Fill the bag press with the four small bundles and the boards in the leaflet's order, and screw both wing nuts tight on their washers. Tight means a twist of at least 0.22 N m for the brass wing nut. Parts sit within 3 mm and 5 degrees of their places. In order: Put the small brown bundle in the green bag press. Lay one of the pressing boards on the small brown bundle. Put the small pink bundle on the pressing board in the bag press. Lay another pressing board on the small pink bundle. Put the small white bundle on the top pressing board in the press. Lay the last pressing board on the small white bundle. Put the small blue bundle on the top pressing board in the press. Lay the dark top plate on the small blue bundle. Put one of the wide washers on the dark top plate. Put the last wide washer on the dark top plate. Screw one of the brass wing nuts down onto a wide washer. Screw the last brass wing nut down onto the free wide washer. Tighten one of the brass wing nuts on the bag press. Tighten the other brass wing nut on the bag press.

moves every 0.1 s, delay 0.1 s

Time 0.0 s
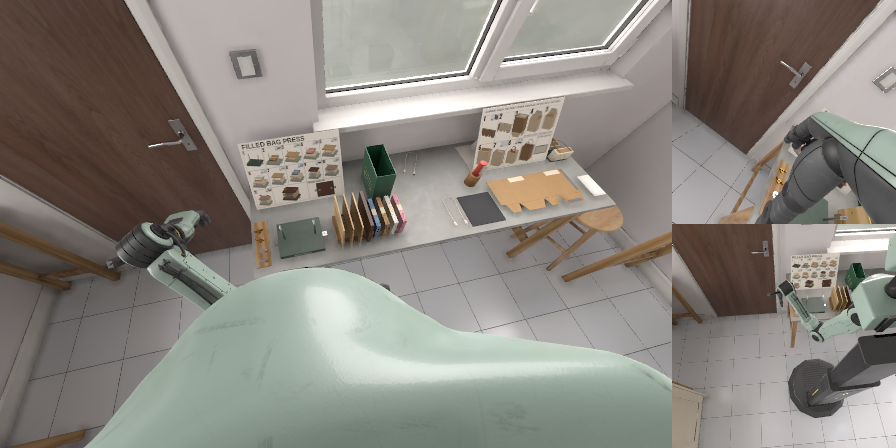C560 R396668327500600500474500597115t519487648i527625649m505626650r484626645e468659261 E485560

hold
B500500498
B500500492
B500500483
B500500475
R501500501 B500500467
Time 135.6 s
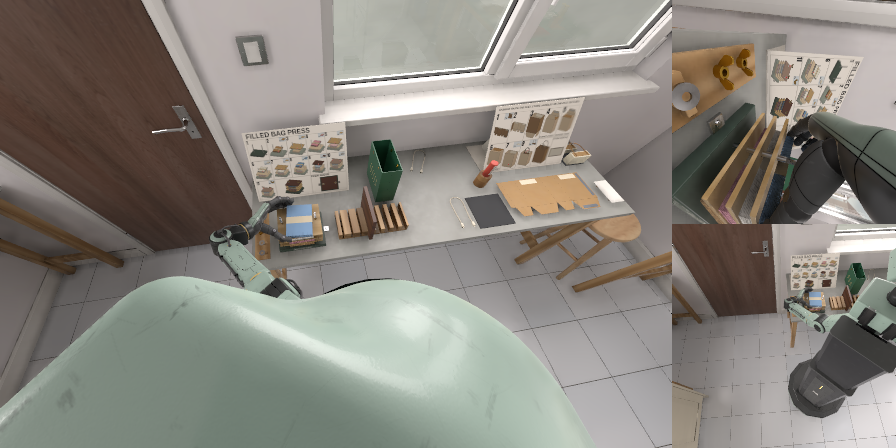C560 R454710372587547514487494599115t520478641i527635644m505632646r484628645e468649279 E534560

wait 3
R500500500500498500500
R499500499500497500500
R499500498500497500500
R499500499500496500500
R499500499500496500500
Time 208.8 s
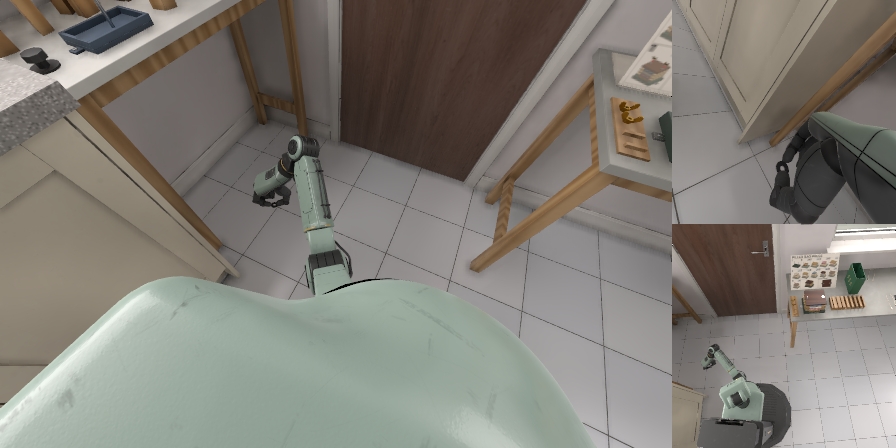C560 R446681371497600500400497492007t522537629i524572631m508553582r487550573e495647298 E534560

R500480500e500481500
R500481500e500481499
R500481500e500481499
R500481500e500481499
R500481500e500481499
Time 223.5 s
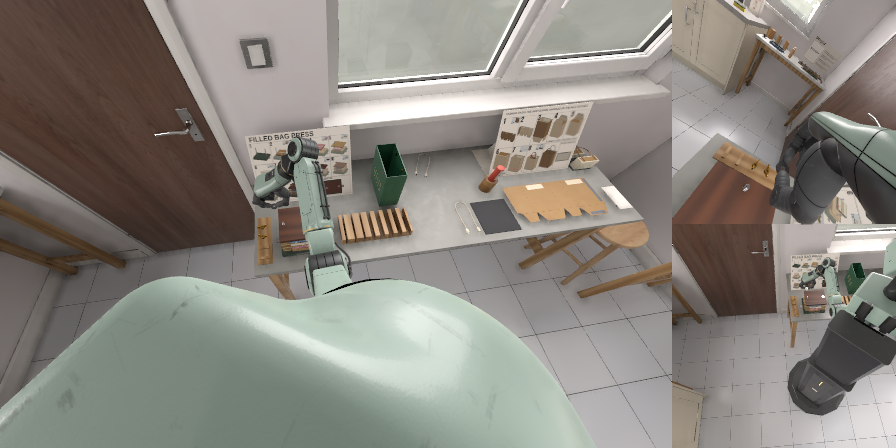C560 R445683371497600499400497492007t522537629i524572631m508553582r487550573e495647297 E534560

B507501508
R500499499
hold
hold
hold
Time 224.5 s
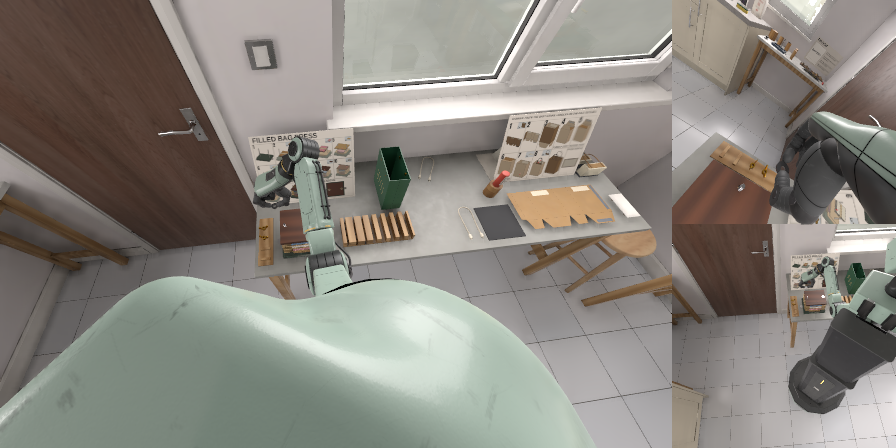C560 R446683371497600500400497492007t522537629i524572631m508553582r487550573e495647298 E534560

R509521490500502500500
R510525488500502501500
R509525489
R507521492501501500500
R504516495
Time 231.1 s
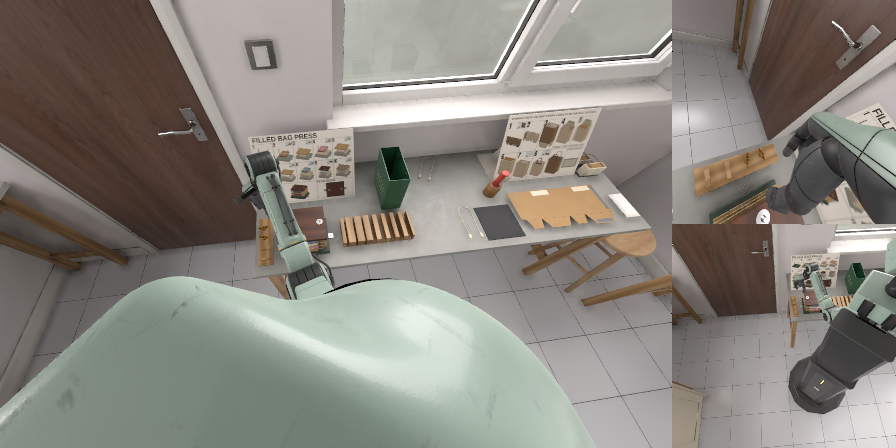C560 R433689372518597482438525574031t520523649i520592650m508553589r487548579e483650289 E534560

R480511508511526498500t500509500i500489500
R484519505513524500500t500509500i501489500
R489525504516523503500t500509500i501489500
R496530502519521507500t500500499i500498500
R501535500519517509500t500504499i500494499m500500497r500501498
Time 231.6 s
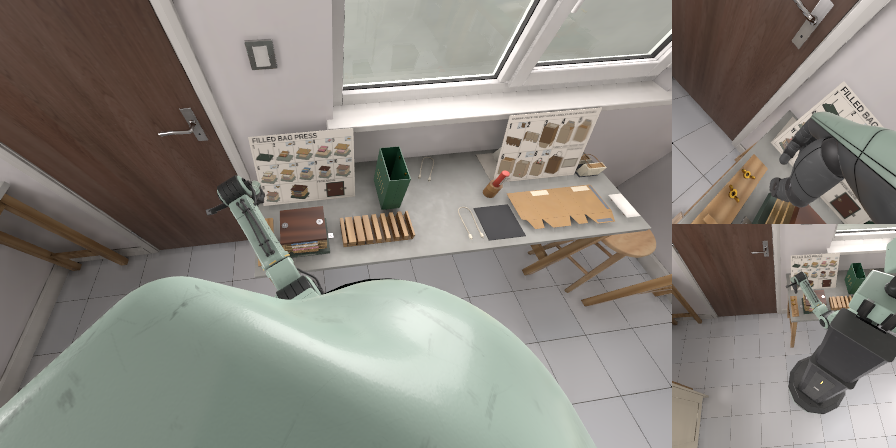C560 R425697376511599497475505597011t520535649i521577650m508553589r487548579e480652282 E534560

R504544500513510507500t500501500i500498500m499500500r500500501
R505550501507504504500i500496500m500500501r500500501
R504543502t500502501
R503530502501500500500t500502500i500498500
R502519501t500505499i501495499m500500496r500500497
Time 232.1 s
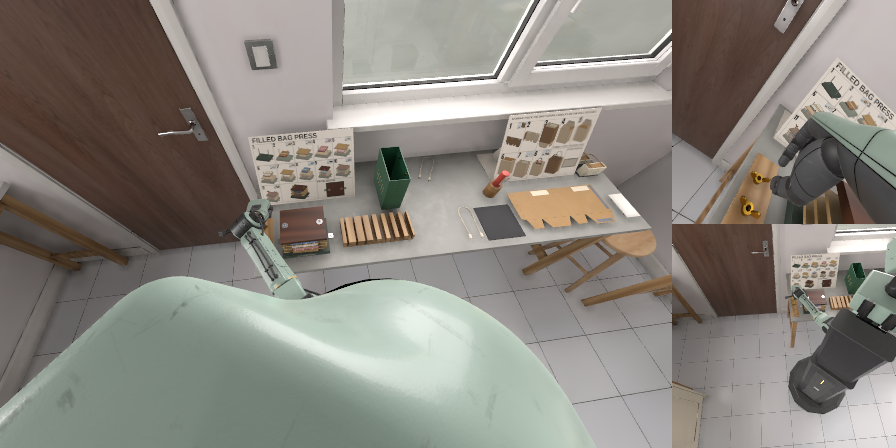C560 R426719377503599512489488599008t520537649i521574650m508553590r487548580e484657272 E534560

R502512499t500501500i500501500m499500500r499500500
R502506499i500502500m500500501r500500501
R501503500m500500502
hold
hold
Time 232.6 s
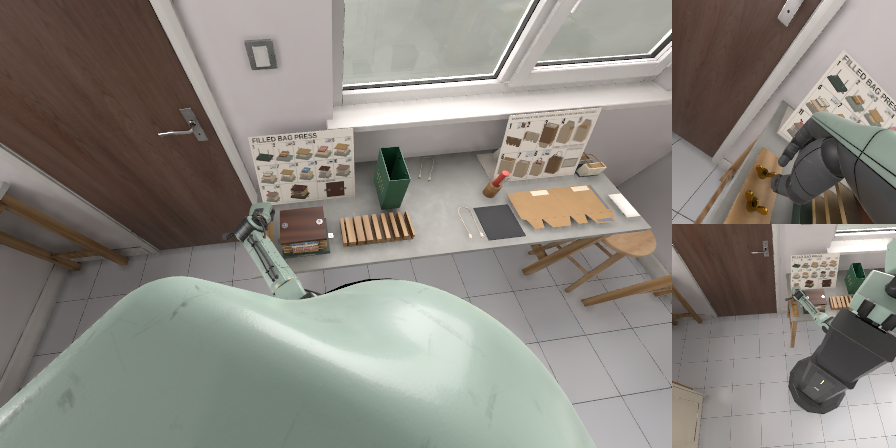C560 R426724378503599513489488599006t520538649i521574650m508553589r487548580e484657273 E534560

hold
R500506501
R500512502
R500512501
R500510500
hold
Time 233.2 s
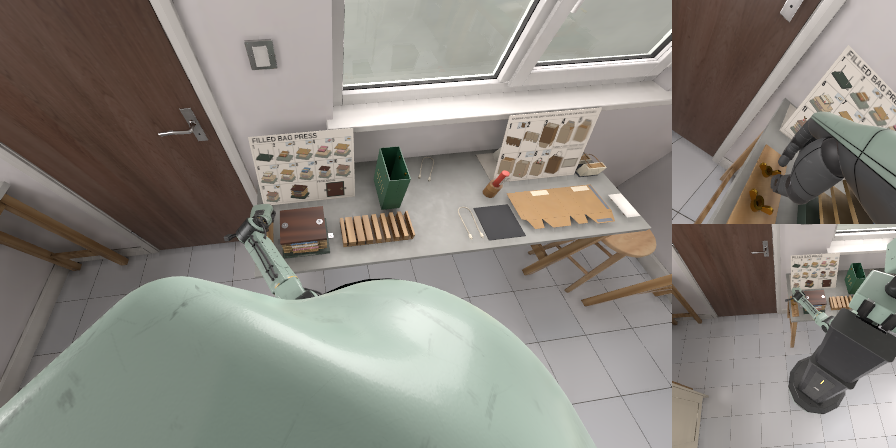C560 R426728378503599513489488599006t520538649i521574650m508553589r487548580e483656274 E534560

R500501500
hold
hold
Rt500504500i500498500
Rt500506500i500497500
Ri500497501
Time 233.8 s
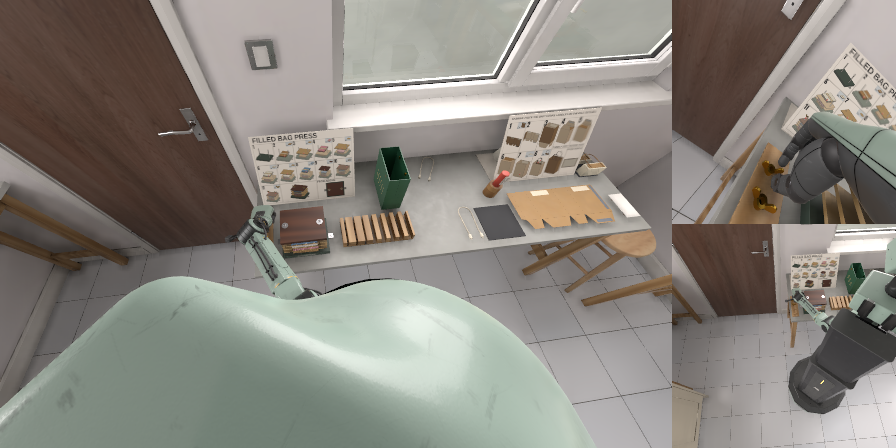C560 R426729378503599513489488599004t520540649i521573650m508553589r487548580e483656274 E534560

Rt500505500i500496501
Rt500505500i501495500
Rt500505500i501493500
Rt500505500i501493500
Rt500503499i500495498r500500499
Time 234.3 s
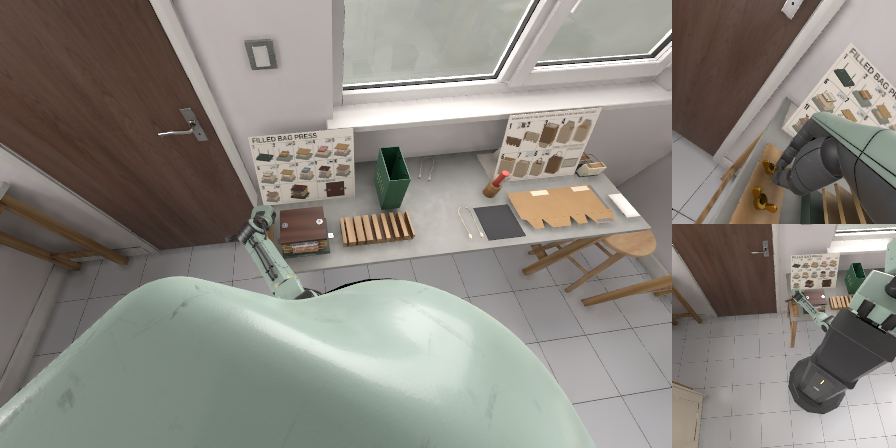C560 R426729378503599513489488599000t520547649i522567651m508553589r487548580e483656274 E534560

Rt501508497i502491496m500500497r500500497
Rt501514494i502487494m500500496r500500496
Rr500500496
Ri502486495m500500496r500500496
Rm500500496r500500497
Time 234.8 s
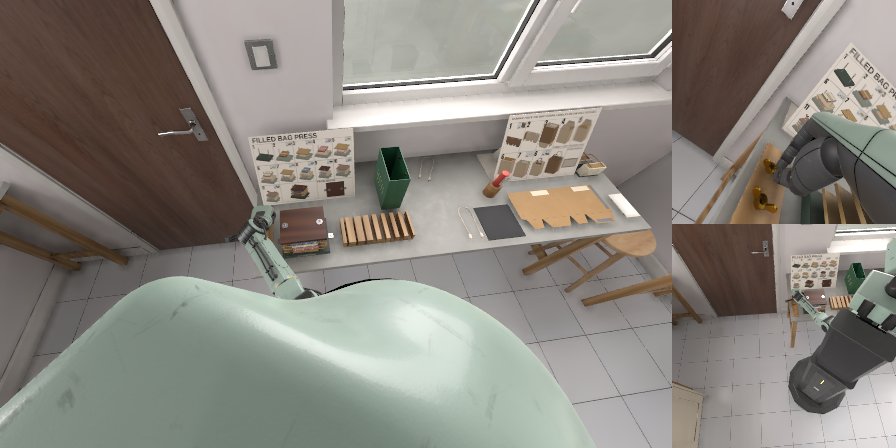C560 R426730378503599513489488599000t519549648i522566650m508553586r487548575e483656274 E534560

Rm500500496r500500497
Rt502513496m500500496r500501497
R500491500
R498477500m500500497r500501497
R497461500m500500497r500501497
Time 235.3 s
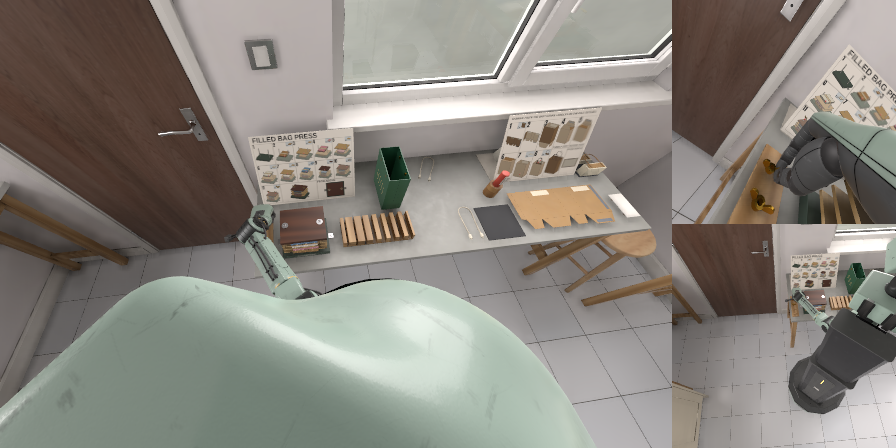C560 R426727378503599513489487599000t519548648i522565650m508553579r487549571e483656274 E534560

R496449499
R498444500495498497500m500501498r500502498
R502445501487494493500
R511451502482490492500
R526461501480485494500
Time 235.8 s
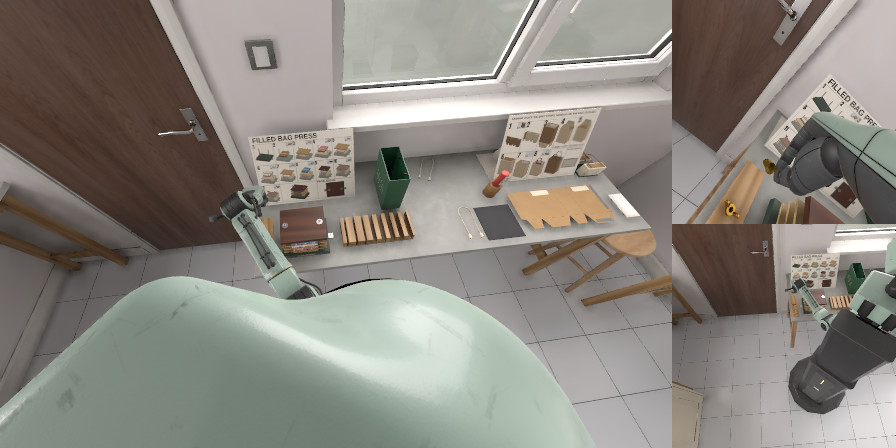C560 R426699378509600502482499598000t519549648i522565650m508554576r487552567e482655277 E534560

R540473499481481497500
R548485498484478501500
R549494497488476505500
R547498497492475507500
R544499497496475508500
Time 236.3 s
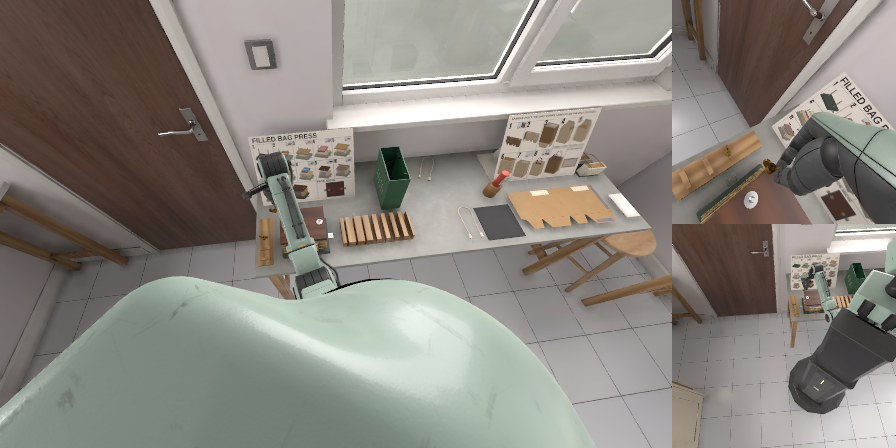C560 R449689376513597480446524581000t519549648i522565650m508554576r487552567e489652288 E534560

R542499496499475509500
R540499495502475510500
R539500495505476511500
R537501496507477511500
R535502495509478510500
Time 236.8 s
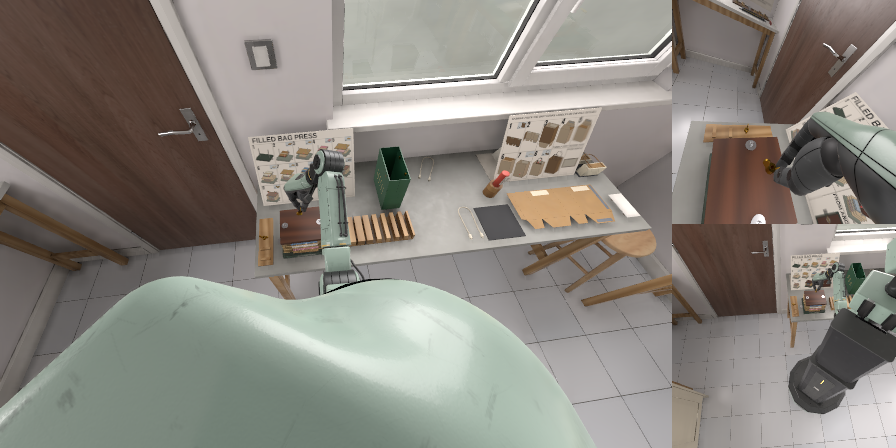C560 R471688374503599489412508546000t519549648i522565650m508554576r487552567e503653289 E534560

R531503495510480509500
R524504496509484507500
R516506498507489505500
R510509499505493503500
R505511499503495502500
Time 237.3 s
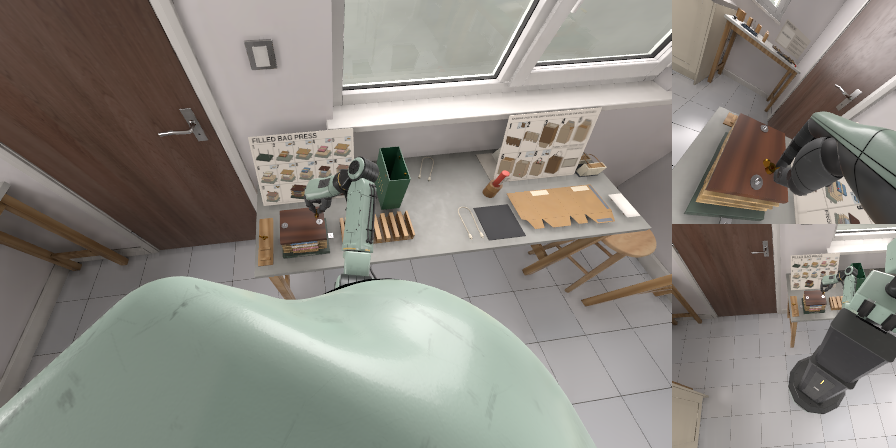C560 R483691373490599505402489517000t519549648i522565650m508554576r487552567e512655286 E534560

R502510499
R501507500
hold
hold
hold
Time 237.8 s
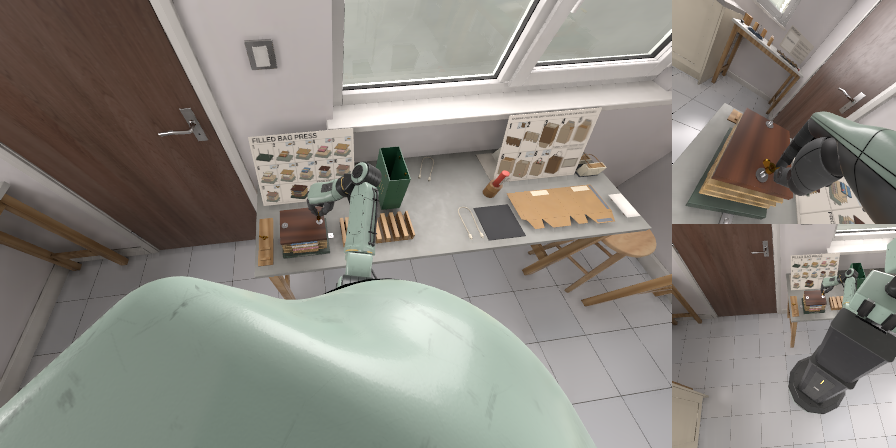C560 R484694373488599506402488514000t519549648i522565650m508554576r487552567e513655286 E534560

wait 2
R500501499501500499500
R501502498502500498500
R501504498
R500505499501500499500
R500505500
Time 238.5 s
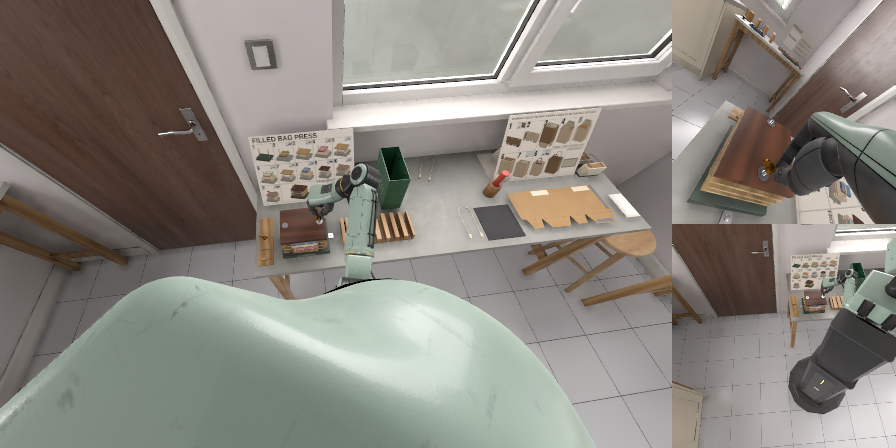C560 R485695372490599508402489514000t519549648i522565650m508554576r487552567e512656284 E534560

R500505500
R500504499
R500503499
R500502500500502500500
R500501500500505500500
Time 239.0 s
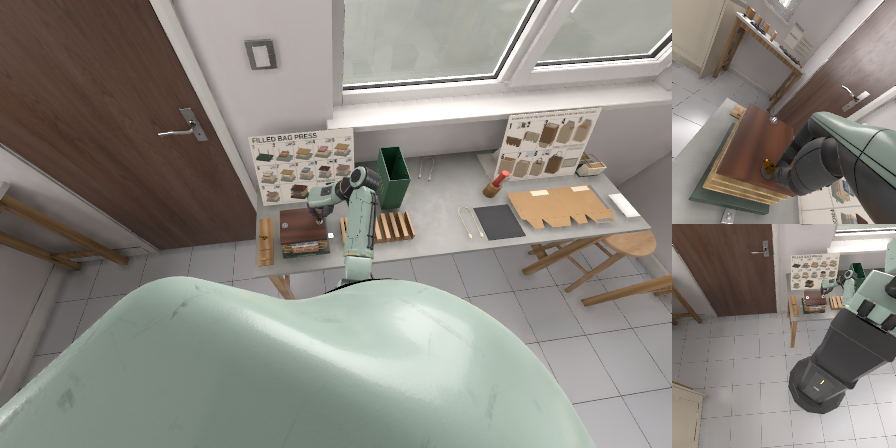C560 R485698372491599509401490514000t519549648i522565650m508554576r487552567e512656283 E534560

R501499499500510500500
R502499499500516500500t503513495
R503499498500524499500
R504499497500529499500
R504499497501532500500
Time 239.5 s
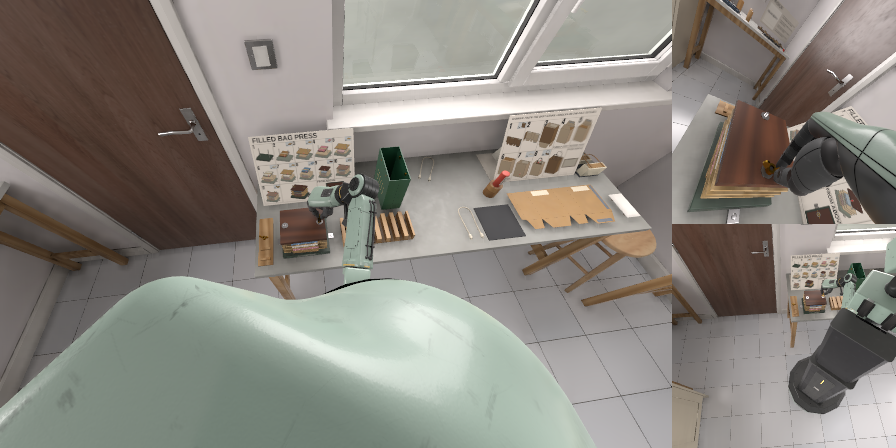C560 R485698372494599510408490538000t519549648i522565650m508554576r487552567e511659275 E534560

R503499496501534500500
R503499496501533500500
R502499496501531500500
R501499496501525500500
R501499497501518500500
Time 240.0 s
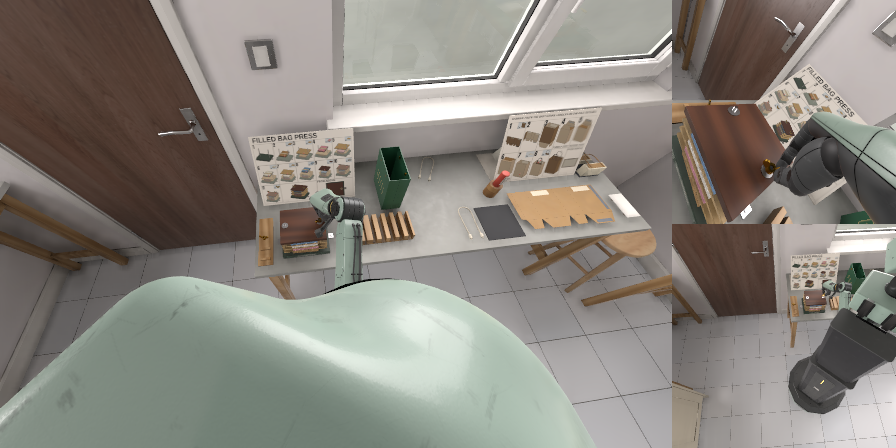C560 R487698371500599512447490584000t519549648i522566650m508554576r487552567e508664257 E534560

R500499498500510499500
R500499499500503499500
R500499499
hold
Rt503509497i502489496
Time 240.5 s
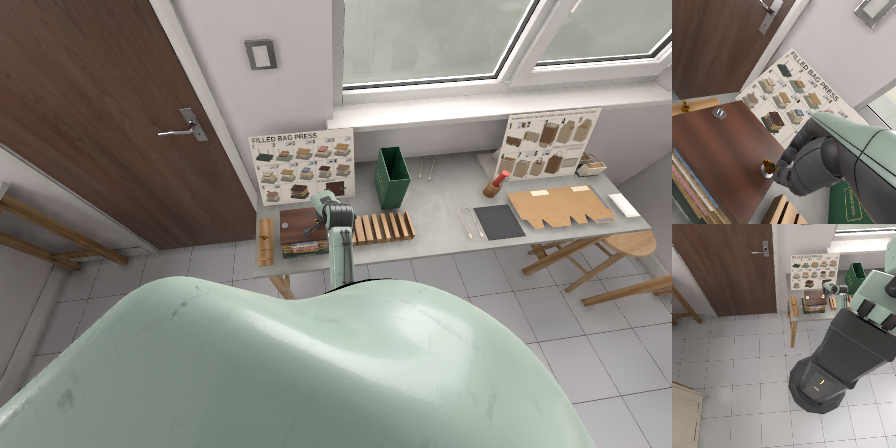C560 R488698370503599512462490592000t519549648i522566650m508554576r487552567e507664253 E534560

Rt501503499i501496499
Rt500499500i500501500
R500500499499500500500
R500500499t500499500
R501500498499500500500t500499500i500500499
R501500498498500501500t500497500i500502499
R501499497497501501500t500493500i499506499m500499503r500498504
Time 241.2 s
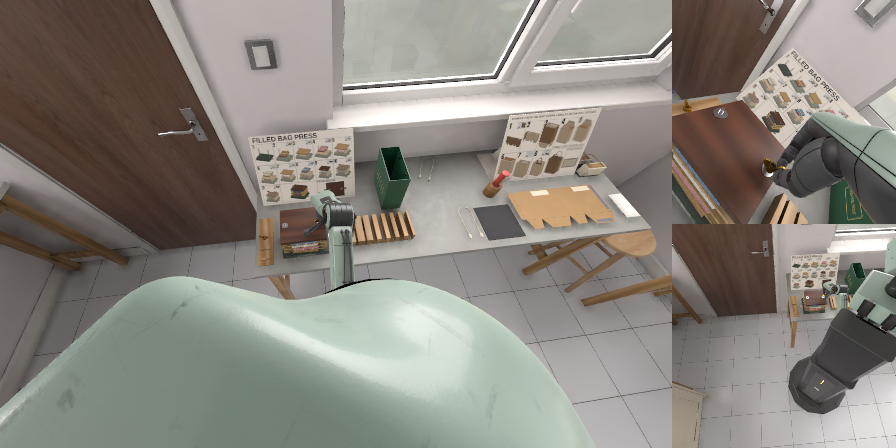C560 R488698369503599511462491592000t519547648i522570651m508554576r487552567e507664254 E534560

R502499496497501501500t500490500i498509499m500498505r500497507
R502499496496501501500t500488501i498512499m500499509r500497508
R502499496495501501500t500488501i498513499m500501506r500499507
R502499497496501501500i499507500m500501505r500500505
R502499497496501501500i500500501
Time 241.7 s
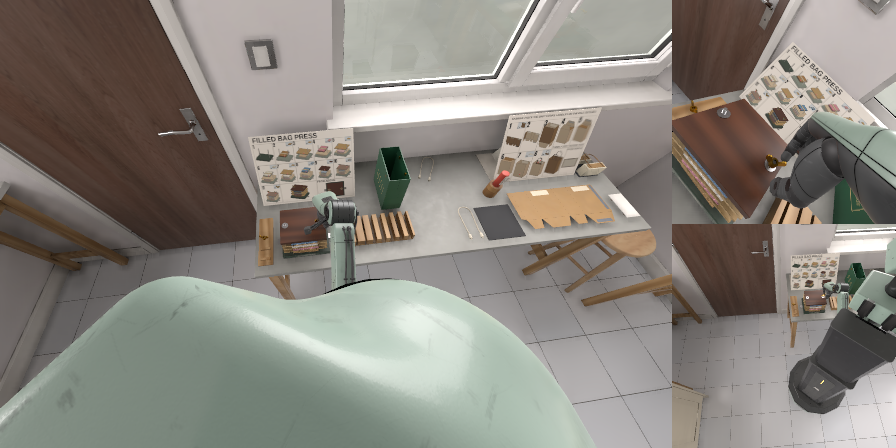C560 R489698367501600504464497593019t519532649i520585649m508553585r487548577e507664256 E534560

R504499495m500500503r500500502
R506499494499500500500
R506500491499500500500i500497500m500500502
R505500489i500496499
R501501487i500495499m500499501
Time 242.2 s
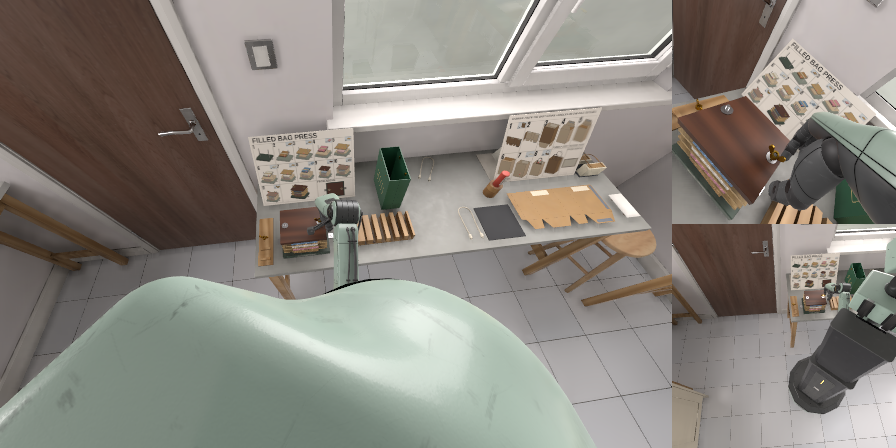C560 R491697364500600500465500594022t519529649i520587651m508553588r487549579e508664255 E534560

R496501485i500494499
R491500487i501494499
R487500491i501493499
R484500497
R483501502
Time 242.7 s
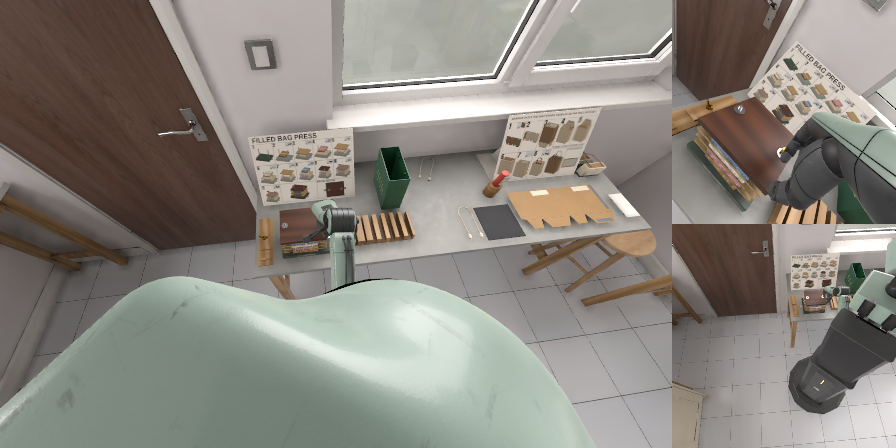C560 R487697358500600500466500594018t519529649i520581649m508552589r487549579e507665249 E534560

R486501508
R490500513i499502501
R496500515i499504501
R502500516i499506501
R507500514i499507501
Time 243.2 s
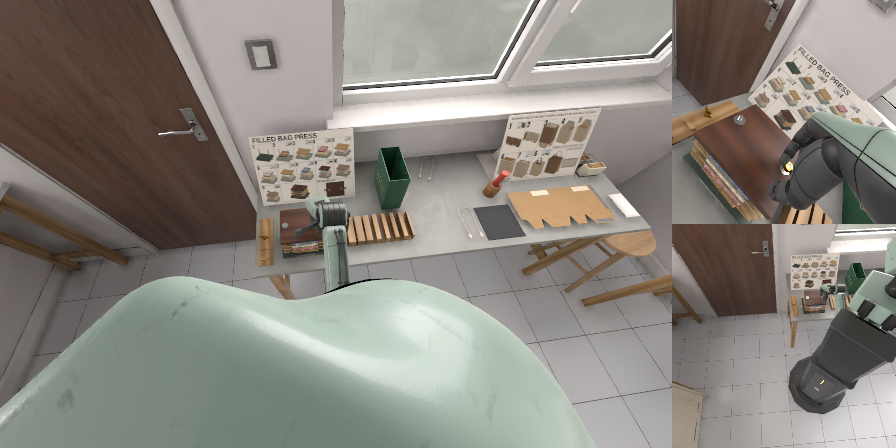C560 R483698363500600500465500594017t519529649i521577649m508552589r487549579e506664254 E534560

R512500510i499508501
R515500504i498507501
R517500499i498505501
R514501493i499502500
R511501488
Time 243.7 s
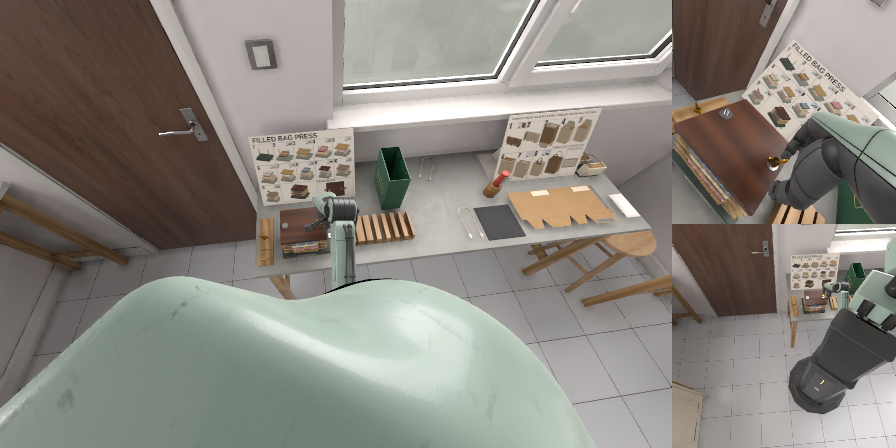C560 R489697366500600500465500594022t519529649i519588651m508552589r487549579e507664257 E534560

R505500485i500497499
R500500485i500495499
R494500486i500493499
R489500489i501492499
R485500493i501491499
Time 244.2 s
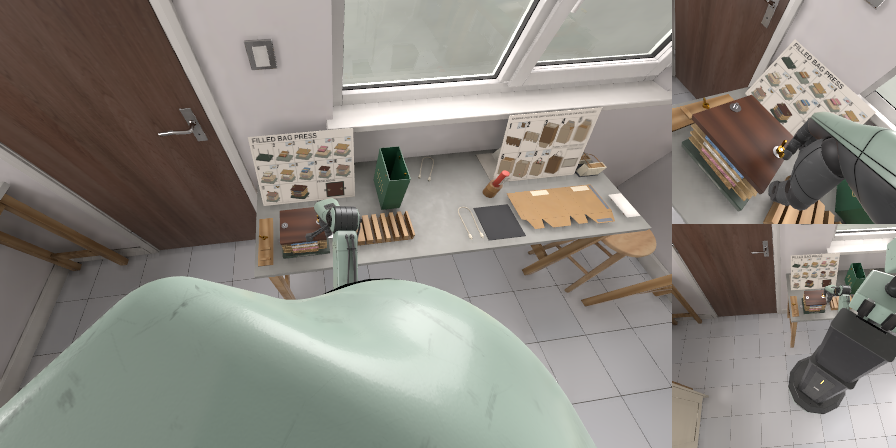C560 R490698359500600501466500594022t519529649i519588650m508552589r487549579e507665250 E534560

R482500499i501492499
R484501506
R487501511
R493501514i499502501
R499501515i499505501
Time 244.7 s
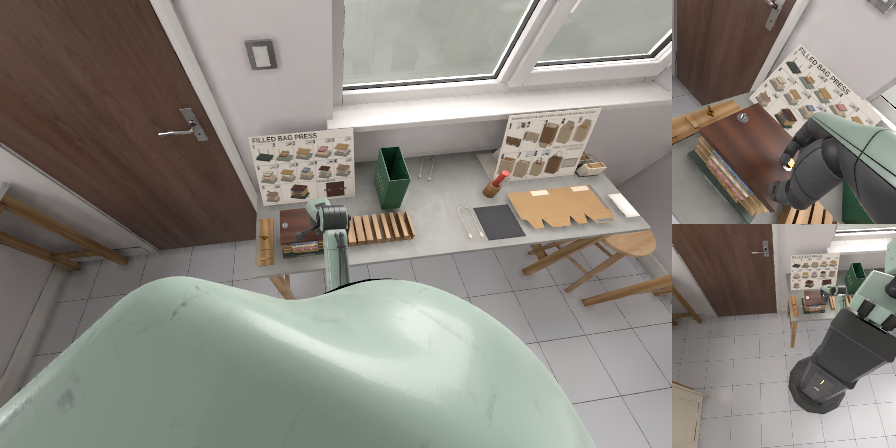C560 R482698361500600500465500594017t519529649i521577649m508552589r487549579e507665251 E534560

R506500515500498500500i498506501
R511500513500495500500i498507501
R515500508500494500500i498508501
R518500503500494500500
R517500497501493500500i499504500
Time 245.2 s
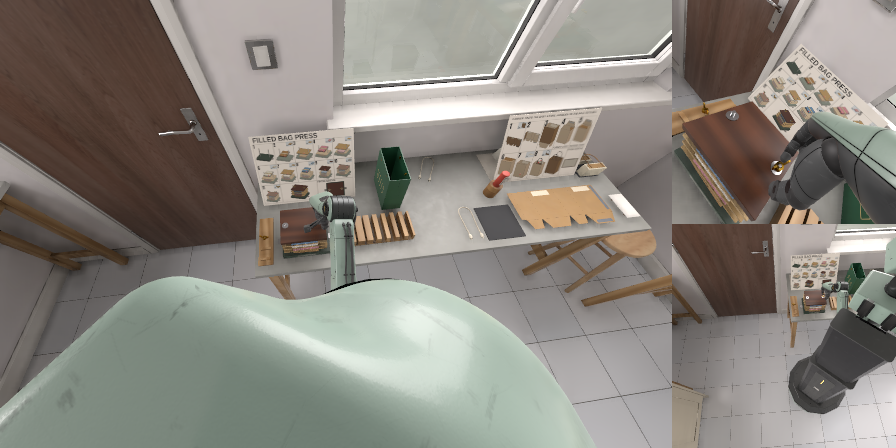C560 R487698366500600500458500591020t519529649i520585650m508552589r487549579e507664258 E534560

R515500491501493500500
R510500487500493500500i500498500
R504500486499493500500i500495500
R498500486499493500500i500493500
R493501487500493500500i501491499
